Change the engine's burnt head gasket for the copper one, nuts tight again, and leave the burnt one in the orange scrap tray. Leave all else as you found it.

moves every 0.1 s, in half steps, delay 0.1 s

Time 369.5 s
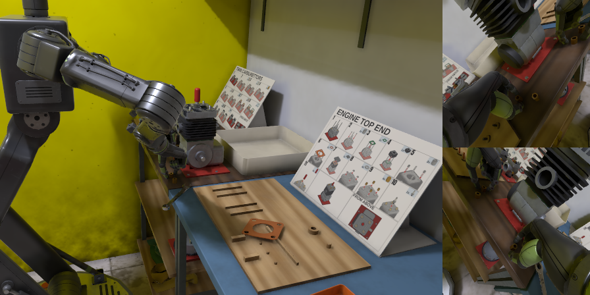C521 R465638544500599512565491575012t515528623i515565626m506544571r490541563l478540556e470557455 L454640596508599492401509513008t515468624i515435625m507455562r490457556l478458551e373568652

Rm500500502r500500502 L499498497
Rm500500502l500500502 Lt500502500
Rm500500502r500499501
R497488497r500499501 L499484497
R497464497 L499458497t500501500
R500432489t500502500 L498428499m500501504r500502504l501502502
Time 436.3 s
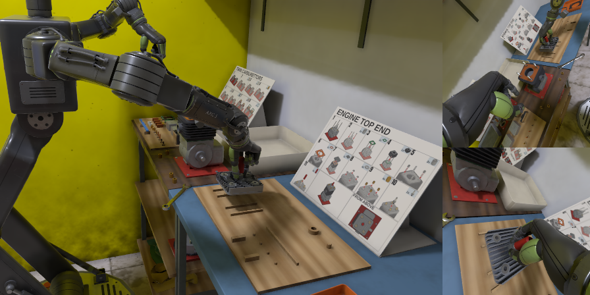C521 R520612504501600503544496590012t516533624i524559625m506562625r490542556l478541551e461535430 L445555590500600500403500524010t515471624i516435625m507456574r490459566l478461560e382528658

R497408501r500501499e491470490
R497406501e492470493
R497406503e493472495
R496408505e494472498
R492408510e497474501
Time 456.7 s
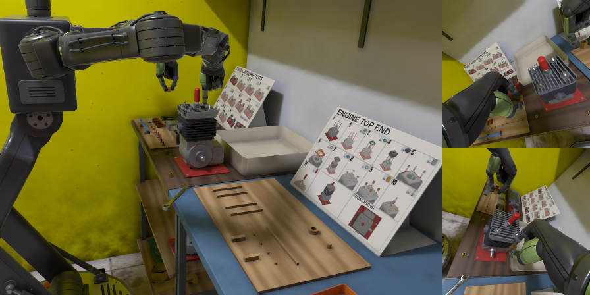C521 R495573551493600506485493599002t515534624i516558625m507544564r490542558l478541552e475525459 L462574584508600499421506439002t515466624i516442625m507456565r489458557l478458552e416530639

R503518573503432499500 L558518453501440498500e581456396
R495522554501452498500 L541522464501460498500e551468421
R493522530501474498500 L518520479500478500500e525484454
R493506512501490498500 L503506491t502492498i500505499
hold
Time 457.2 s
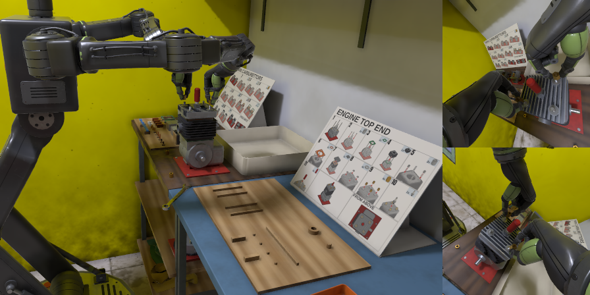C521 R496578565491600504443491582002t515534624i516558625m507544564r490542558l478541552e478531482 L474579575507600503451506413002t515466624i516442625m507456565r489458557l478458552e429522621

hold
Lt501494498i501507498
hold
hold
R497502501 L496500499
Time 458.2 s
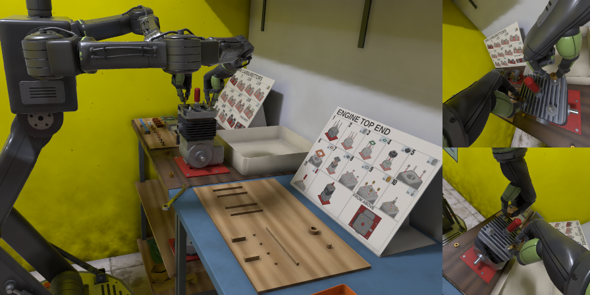C521 R496580566492600503443493582002t515534624i516558625m507544564r490542558l478541552e478532482 L474581575509600502451506413002t516465624i516441626m507456564r489458557l478458552e428519620

hold
hold
hold
hold
L497500501t499494499i501508498
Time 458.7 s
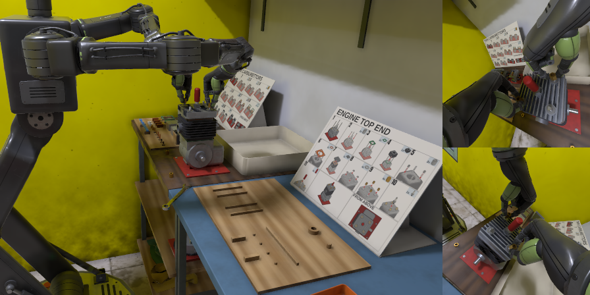C521 R496581566492600503443493582002t515534624i516558625m507544564r490542558l478541552e478532482 L474582575509600502451506413002t516465624i516441626m507456564r489458557l478458552e428518620

L496500500
hold
hold
R496496500
hold
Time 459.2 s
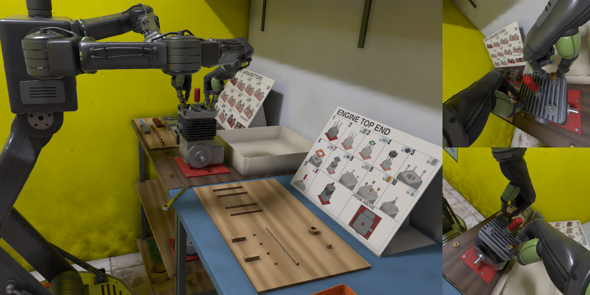C521 R496581566492600503443493582002t515534624i516558625m507544564r490542558l478541552e478532482 L473582575509600502451506413002t515466625i516442626m507456564r489458557l478458552e428518620

R497498501t499508497i501491497r499501499 Lt501492497
R497502501t500510497i502490497m500501499 L497500501t501491497i502509497m500499499r500499499
R497504501l500501499 L497504501t501489496i502511496l500500499
R497504501r500501499 L497506501
R497502501500502500500m500500499 L497504501500502500500m500500499r500500499
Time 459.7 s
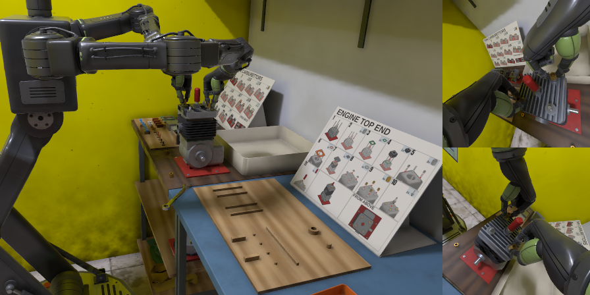C521 R496581566492600503443493582002t515534624i517557625m507545564r490542557l478542552e478532482 L473583575509600502451506413002t516465624i516442626m507455564r490457557l478458551e429519620

R498500499500514500500 L496500500500514500500
R498500499500528500500 L496500500500530500500
R498500499500548500500 L497500501500554500500
R498500499498568499500e494470442 L497498503500576500500e454492562
R498500499501576498500 L497498503500584500500
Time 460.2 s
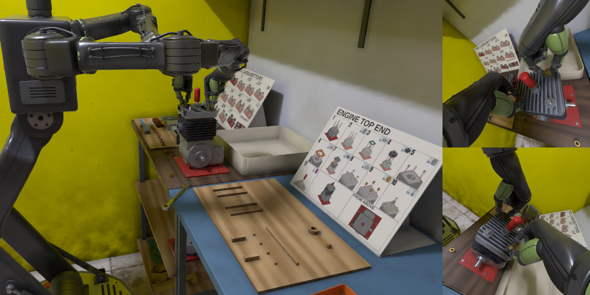C521 R496582566493600505468493595002t515534624i517557625m507545563r490543556l478542551e478529472 L474583575509600500427507432002t516465624i516442626m507455563r490457556l478458551e422517629

R498500499501576498500e488436464 L497500503500584500500e437500568
R498500499502566501500 L497500501501574498500t499490497i502512496
R498500499502556501500e482422508 L496498500500562496500
R497500501500552500500e474404535 L496500500499556497500
R497500501498548499500 L495500502500552496500
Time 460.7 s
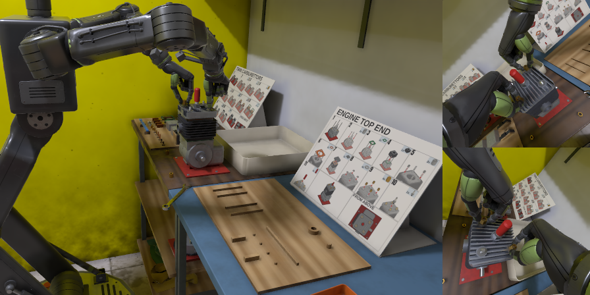C521 R496582565497600509530492595002t514534624i517557625m507545563r490543556l478542551e473507470 L474583575509599495401509494001t516464624i516441626m507455563r490457556l478458551e408519644

R496500499500544500500t503510497r500500499 L495498502498548495500
R496500499499540502500e486468531 L496500500498546495500
R496500499499540502500e506510507 L496500500498544495500t500492498
R498500499500542500500e515528499 L496500500498544495500e480482508
R498500499501540498500e516534502 L496500500498542495500
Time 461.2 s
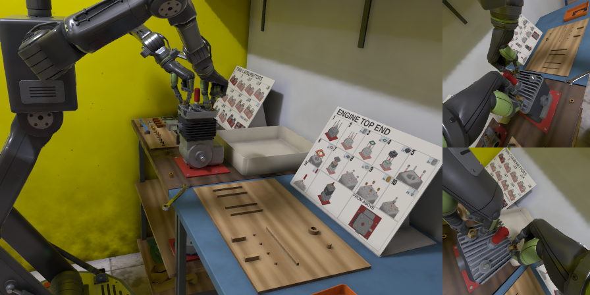C521 R496582565500600509564494576002t514534624i517557625m507545563r490543556l478542551e470500475 L473583575510599489408513537001t516463624i516440626m507455563r490457556l478458551e400518649

R498500499501540498500e514530507 L497500503498542495500
R498500499500540500500 L497500503497542497500
R497500501500540500500 L499500502497542497500e501540509
R497500501498542499500 L499500502499544497500
R497500501498538499500 L499498504498540499500
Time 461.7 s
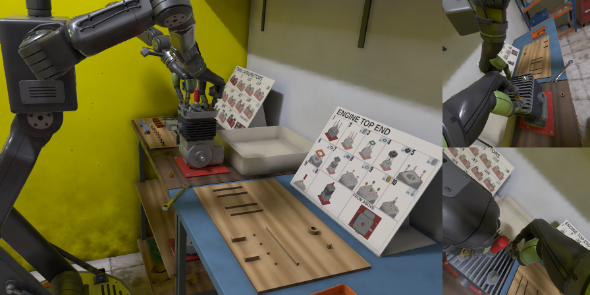C521 R496582565504600508588493548002t515534624i517557625m507545563r490543556l478542551e471503480 L474583576509598484430518570001t515463624i516440626m507455563r490457556l478458551e399523650

R497500501500522500500 L497498501500524500500
hold
Rt504511497i500492497 L496498499500500500500
hold
hold
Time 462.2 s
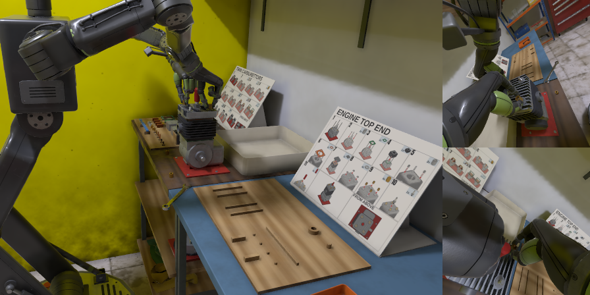C521 R496582565505600508593492536002t514533624i516557625m507545563r490543556l478542551e471503483 L474583576507598483441518579001t515463624i516440626m507455563r490457556l478458551e400527651

R496500500499498502500t503506498i501495498 L498502499500498500500t500496499i501509498
R494500500499492502500t500501500i500499500 L496504499500492500500t500499500i500502500
R496500500500480500500t500498500i500501500 L496502499500480500500t500502500i500498500
R497500501500466500500t500495500i500503500 L496502499501466503500t500504500i500496499
R499498497500458500500e503504469 L496500499501458503500t500505500i500496499e499456491
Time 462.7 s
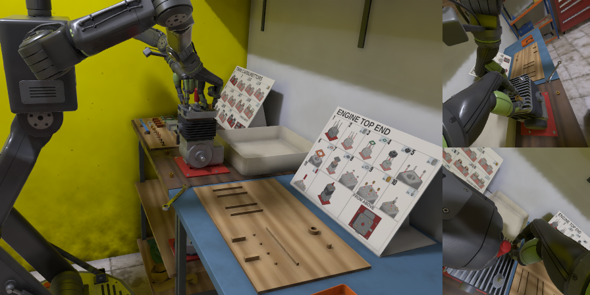C521 R495582565504600508589493546005t514532624i516559626m507545563r490543556l478542551e472504479 L474584576509598483433518572003t515464624i516438627m507455563r490457556l478458551e399522650

R500496496500456500500t500498500 L495498496502456505500t500503500e502478494
R499496497500456500500t500501500e497496480 L496498494502456505500e507510498
R498498499499456502500t500501500 L500498496503456503500m500500501e513532499
R500498500500454500500 L501498498502454505500e518538498
R501498498500454500500 L499496497500452504500t500501500m500501505r500501504l500501501
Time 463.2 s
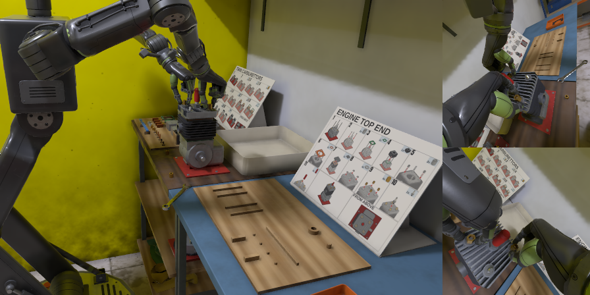C521 R495582565500600508562494578008t515530624i516561626m507545563r490543556l478542551e471503473 L473584575510599489409513539008t515468624i516435626m507455563r490457556l478458551e401524650

R501498498500454500500i499502500m500501503r500499502l500500502e516546474 L499496497500452504500i499501500m500501506l501502505
R501498498500452500500m500498507r500498506l501498505e525580462 L499498497502454505500i499502500m500500503r500503504l500501504
R500500496500452500500m500499504r500498506l500498503e524594468 L500498496502454507500t500501500m500502504r500501505l500501503
R499498497500444500500m500500502l500500503e521604482 L500498496500446504500m499502504r500501505l500500502
R498498499500434500500m500500502r500499504l500500502e519608507 L498498499499436502500
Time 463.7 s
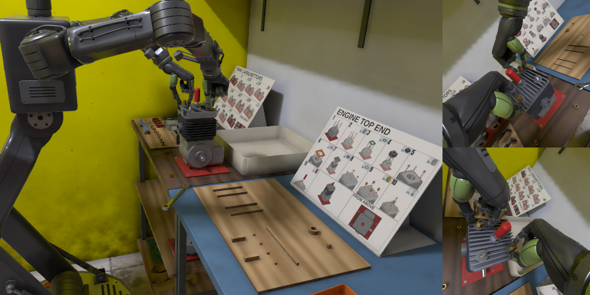C521 R496582565496600507522494597009t514530624i515563626m507544568r490541561l478540555e476522466 L473584575508599494400508495008t515469624i515436626m507457570r490460562l478460555e410524643

R497500501500428500500r500500502e514600531 L498498499499430502500l501500502
R497498501501418498500r500500502l500500502 L498498499499420502500m500499502r500500501
R499496502501404498500m500500502r500500502e505550589 L497498497499406502500r500500501l500500502e571496417
R497498501502404501500l500500501 L497500497501406503500l500500502e563476410
R495500502499416502500m499500502l501498502 L498498499502418501500m500499501e546460417
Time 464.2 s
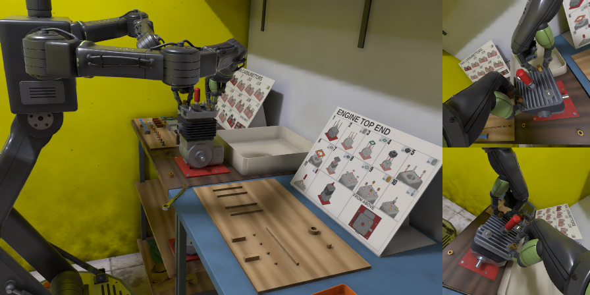C521 R496582566492600504447493585008t514530624i515563626m507543570r490540565l478541558e478540483 L473584575509600499431506428008t515469624i515436626m506458573r490460566l478460558e427522625

R496496500500442500500m499500502 L496498500502444501500m500499501e525470443
R496494500499474497500m500500502l501499501 L496498500500474500500
R496496500499494497500m500500502
Rm500500502
L498498499
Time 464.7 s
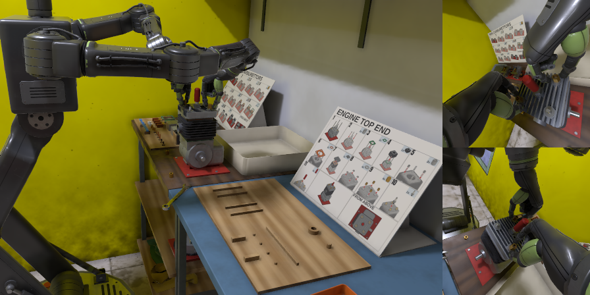C521 R496582566491600501421492561008t514530624i515563626m506543573r490540566l479539559e477539494 L473584575508600503460506409008t515469624i515436626m506457574r490460566l478461559e430518617

hold
hold
R499500497
hold
hold
hold
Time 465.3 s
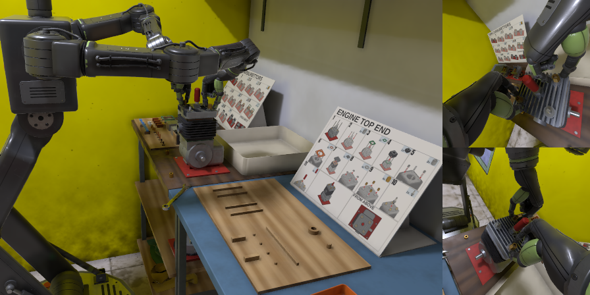C521 R496582566491600501421493562008t514530624i515563626m506543574r490540566l479539559e477539494 L473584575508600503460506409008t515469624i515436626m506457574r490460566l478461559e430518617

R498498499500490500500t501504501i501494500 Lt500496501i501507500
R497498501500482500500
Rt501504500i501494500 Lt500496500i501508499
R498498499499500497500t500506500i500500499 L498498499500504500500t500494499i500503499
R498498495499516497500t500503499i500496499 L498498499500516500500t501494498i501506498
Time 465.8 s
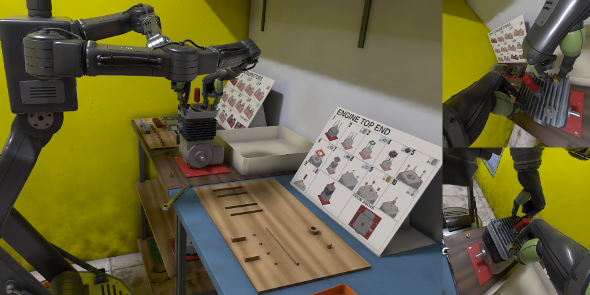C521 R496582566492600500417493556003t515534625i516560626m506543574r490540566l479539559e476539498 L473584575508600503459506409003t515467625i516442626m506457574r490460566l478461559e430518617

R498498495500534500500t500507498i501491497m500500499r500500499l500500499 L498498499500532500500t501489497i502511497m500500497r500500497l501500498
R497498497500560500500t501510496i502485495m500500497r500500497l500500497 L498498499501558498500t501486495i502515495
R499498497501584498500t502512496i503484495l501500497e508500392 L497498501501580498500m500500497r500500497l501499497e455488564
R497498497503596499500m500500497r500500497 L496498500500590500500i503515495m500500497r500500497
R497496497502596501500m500500497r500500497l501501498 L496498500500588500500m500500497l501500498
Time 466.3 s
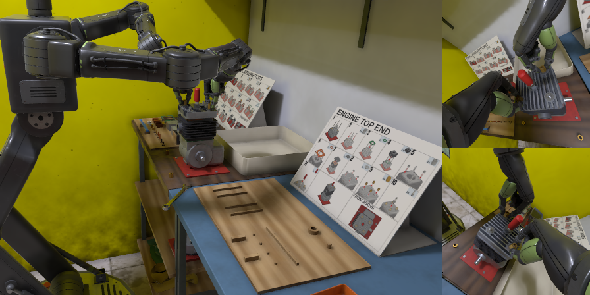C521 R496582566494600504464494593000t515535624i516558626m506544571r490540563l479539556e478539475 L474584575509600498415507448001t515465624i516442626m506456571r490460562l479460556e420516631

R497496497502584501500i502486495m500500497l500500498e494458436 L496498499501580498500m500500497r500500497l500500498e440506565
R494496498503574499500t502513496m500500497r500500497l500500498 L496498499499570497500
R494498498503568499500m500500497r500500497l500500498 L496498499500564496500m500500497r500499497l500500498
R494498498502566501500 L496498499498562495500e455508537
R494498498499564502500t503513496i501487495m500500497r500501498l500501498e499488502 L494498500498562495500m500500497r500499497l500499498
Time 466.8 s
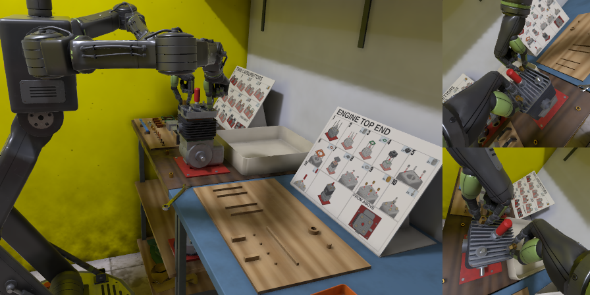C521 R496582565498600509534492594001t514535624i517558626m506544567r490540559l479540553e476527463 L474584575509599493401510512000t514464624i517442627m506456566r490459559l479460553e406518645

R494498500500562500500e504522512 L494498500498558493500
R496498500500554500500t504513496m500500497r500501498e505538515 L494498498498548495500t503489497i502517494m500499498r500499498l500499498e480484508
R496498499500544500500e506538519 L494498498497540497500e492484499
R496498500500542500500m500501498r499501499l500501499 L496498500495538496500e492476497
R496498500500542500500 L496498500495538496500m500499499r499498499
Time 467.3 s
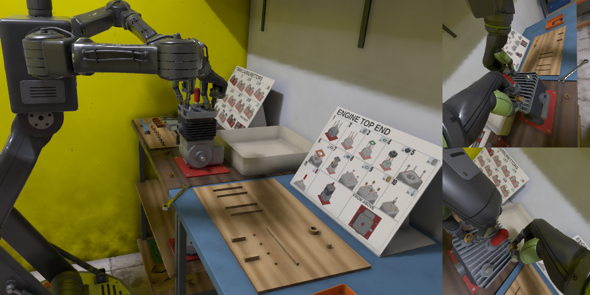C521 R496582565502600509573493568001t514534624i516557626m506544563r490541557l478541552e477533466 L474584575511599487418516554000t514463624i517441627m506455564r490458556l478459551e399514648

R496498500500542500500 L496498499497538497500e502528507
R496498500500544500500r500502499 L496498499498540499500e505572517
R495498502498544499500 L496498500499542502500
R495498502498530499500 L496498500497528501500
L494498498497512501500
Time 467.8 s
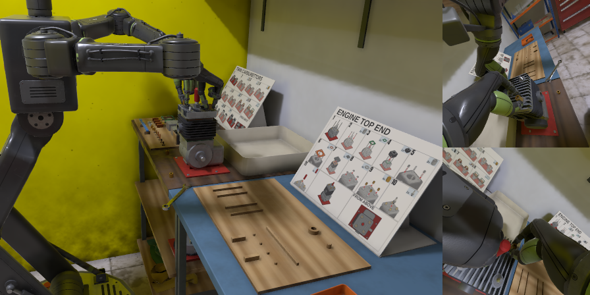C521 R496583565505600508593492537002t514534624i516557625m506545563r490543556l478542551e478533475 L474584576508598483440518578001t515464624i517441627m506454563r490457556l478458551e400525650

hold
hold
R497498501499498502500t505512496i502490496 L494498498499496502500t503491497i501515495
R497496501499494502500t502505499i501496499 L494498498499492502500t501496499i500506498
R497496501500480500500t500499500i500501500 L494498500499480502500t500501500i500499500
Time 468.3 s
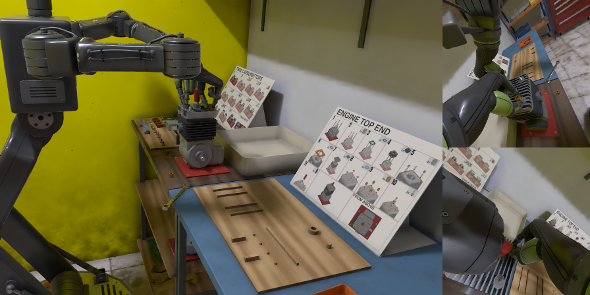C521 R496582565505600507592493538002t514534624i516558625m506545563r490543556l478542551e478533475 L474584576508598483440519578002t514464624i516441627m506454563r490457556l478458551e400525651

R497496501500466500500t499497500i499503500 L494498500501466503500t500503500i500497500
R498498499500460500500t500496500i499505500 L494498498500460504500t500505500i500496500
R501498498500460500500 L495498496500460504500t500505500i499495498m500502503r500502504l500501503e506454483
R501500498499460502500t501498500m500500502r500499502l500499501e497500473 L497498497502460505500i499497498m500501504
R499500497499460502500t501500500m500497504r500497503l501497503e496492475 L499498497502458505500i499499498m500501507r500502507l501502506
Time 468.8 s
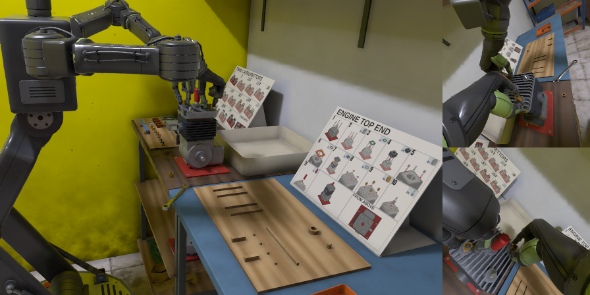C521 R496582565502600508573493568009t514530625i515563626m506545563r490543556l478541551e478534467 L473584575510599487417515553009t514469624i516434625m506456565r490459558l478459553e399514648

R501498498500460500500m500499507r500498506l501498505 L499498497502458505500t501501500i500502500m500500504r500500504
R500498500500452500500m500500504r500499504 L499500497502452505500i500502500r500500504l500500503
R498498499499440502500t501500500m500500503l500500502 L499498497502440507500m500500502l500500502
R499498497500434500500m500500502r500500502l500500502 L500496496501432509500r500500502e547496466
R501498498502430501500m500500502 L500496496500428506500m500500502r500500502
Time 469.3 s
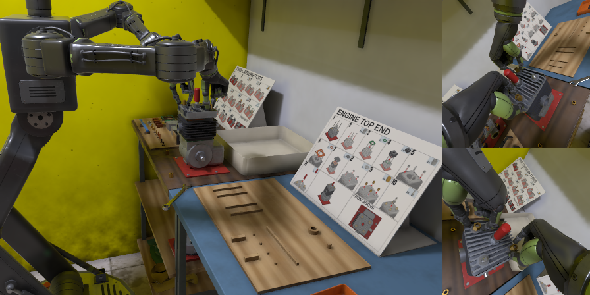C521 R496582565498600508531493595008t515530625i515563626m507543569r490541562l478539556e477534463 L473584575508599493401509505009t515470624i516436625m507456571r490459564l478461558e407516644

R501498498500428500500m500500502r500500502 L499498497501428503500m500500502l501500501
R498498499500426500500m500500502r500500502l501500502e506548543 L498500499501428503500m500500502r500501501e557490442
R497498503500420500500m500500502r500500502 L498500499499420502500m500500502
R497500503500410500500m500500502r500500502 L496498499500410500500m500500502e563496421
R497496503500408500500m500500502l500500501 L497498497500408500500
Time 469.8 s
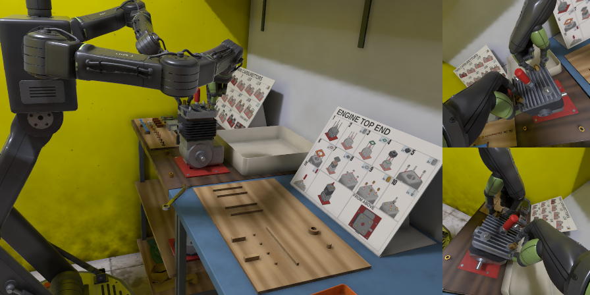C521 R497582565493600504459493591008t515530625i515563626m507543572r490541565l479539559e478543477 L473584575510600499424507436009t515470624i516436625m507456573r490460566l479461559e423514627

R496496500500416500500 L499498497499418502500
R496496500500438500500m499501501r500500501 L496500499501438503500
R496498500500468500500 L496500500502468501500
hold
hold
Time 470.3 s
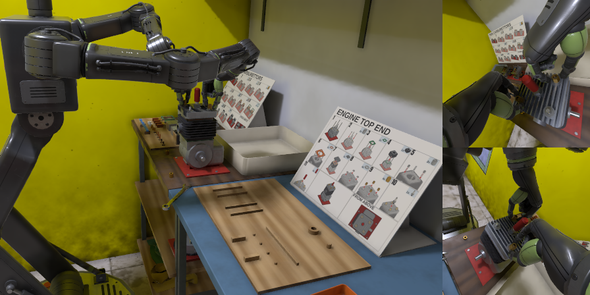C521 R496582566491600501422492563009t515530625i515563626m506544574r490541566l479539560e477542494 L473584575508600504460507408009t515470624i516436625m507456574r490460566l479461559e430517617

hold
hold
R500498500501504498500 L497498501500504500500
R498498499501514498500 L497498501500516500500
R496498499500526500500 L497498501500532500500e485490524
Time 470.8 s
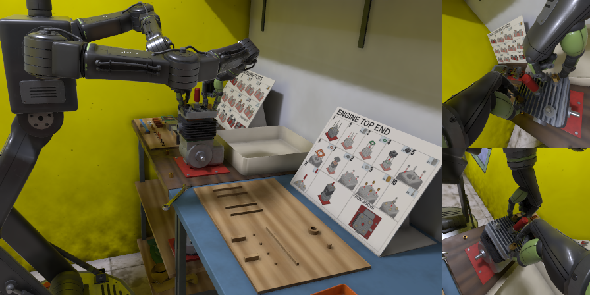C521 R496582566492600502425493566009t515530625i515563626m506544574r490541566l479539560e477543492 L473584575508600503455507411009t515470624i516436625m507456574r490460566l479461559e429516618

R497498497500546500500e507502441 L497498501500558500500
R497498497500564500500 L497496501500580500500
R497498497500572500500 L496496500500588500500e445496575
R496496499501572498500 L497498501498586499500
R496496499501562498500 L497498501498574499500e443504562
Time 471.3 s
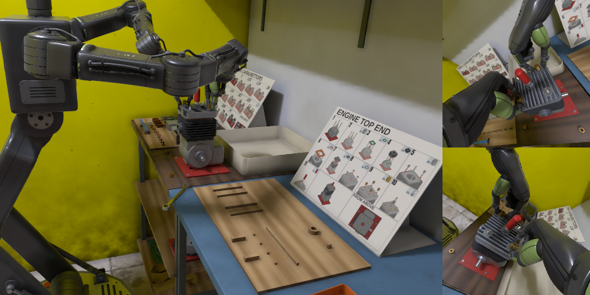C521 R496582565494600505473493596009t515530625i515563626m506544574r490541566l479539560e478542472 L473584575508600497408507461009t515470624i516436625m507456574r490460566l479461559e417514634

R496498500502546501500 L497498501501558498500
R498498499502526501500 L497498501501534498500
hold
R498498499
hold
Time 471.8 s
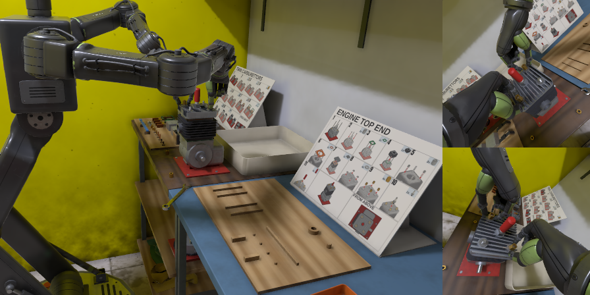C521 R496582565495600507495492600009t515530625i515563626m506544574r490541566l479539560e477541467 L473584575508600495401508488009t515470624i516436625m507456574r490460566l479461559e411515640

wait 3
R496498499
hold
hold
Rt500506500i501494500 Lt500496500i500504500
hold
R496496499500502500500t500506500i501493500 Li500504500
